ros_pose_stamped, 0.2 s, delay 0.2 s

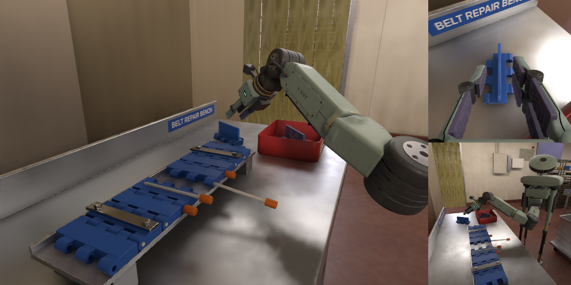R 711 -441 104, 27 -74 -62, -94 -34 0, 36. Base. Camera 954 408 302, -19 -93 -32, -98 20 -1
pose: {position: {x: 0.7110, y: -0.4405, z: 0.1037}, orientation: {x: 0.737, y: -0.515, z: 0.359, w: 0.250}}
gripper: {position: 0.0360}
base: {forward: 0.0000, left: 0.0000, turn_left: 0.000}

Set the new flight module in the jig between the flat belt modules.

pose: {position: {x: 0.7219, y: -0.4677, z: 0.0629}, orientation: {x: 0.740, y: -0.512, z: 0.360, w: 0.249}}
gripper: {position: 0.0355}
base: {forward: 0.0002, left: 0.0002, turn_left: 0.000}
